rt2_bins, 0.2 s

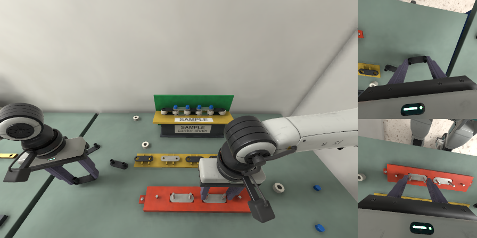R 300 -86 55, 0 0 -100, -10 99 0, 67. L 314 350 39, 0 0 -100, -39 92 0, 63. Base. Camera 153 9 483, 73 8 -68, 11 -99 0

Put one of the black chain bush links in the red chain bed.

0 132 124 143 128 128 125 160 129 121 153 128 128 126 154 128 128 128
